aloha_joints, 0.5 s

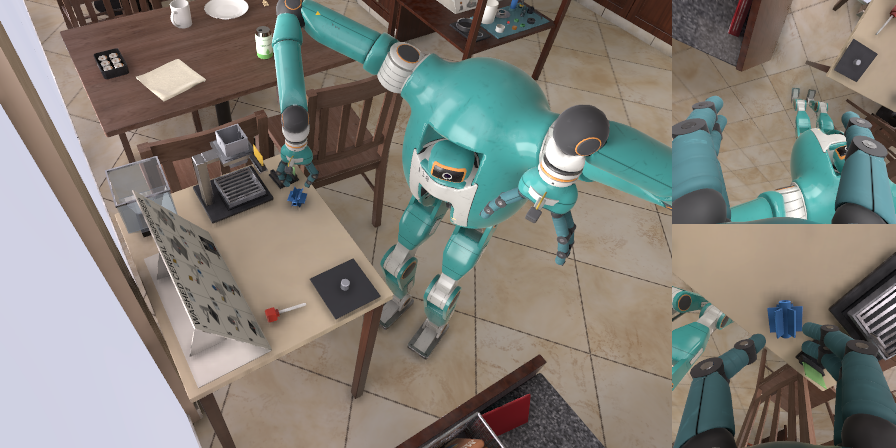R joints 103 98 -116 131 -94 59 -69, 316 -358 93, -1 0 -100, 49 -87 0, 40, tips 0 -29 146, 12 28 147, -12 28 147. L joints 130 81 -77 94 -58 115 -38, 392 283 482, 0 0 -100, 6 -100 0, 126, tips 0 75 145, 12 -74 147, -12 -74 147. Torso joints 470. Base. Camera 1039 362 1167, -49 -39 -78, -66 75 4
[2.270, 1.410, -1.347, 1.634, -1.004, 2.008, -0.666, 1.00, 0.000, 0.075, 0.145, 0.012, -0.074, 0.147, -0.012, -0.074, 0.147, 1.795, 1.717, -2.017, 2.282, -1.644, 1.025, -1.206, 0.32, 0.000, -0.029, 0.146, 0.012, 0.028, 0.147, -0.012, 0.028, 0.147, 0.470, 0.000, 0.000, 0.000]

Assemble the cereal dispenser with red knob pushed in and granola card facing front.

[2.270, 1.410, -1.347, 1.634, -1.004, 2.008, -0.666, 1.00, 0.000, 0.075, 0.145, 0.012, -0.074, 0.147, -0.012, -0.074, 0.147, 1.701, 1.645, -2.037, 2.241, -1.741, 0.930, -1.149, 0.32, 0.000, -0.029, 0.146, 0.012, 0.028, 0.147, -0.012, 0.028, 0.147, 0.470, 0.000, 0.000, 0.000]
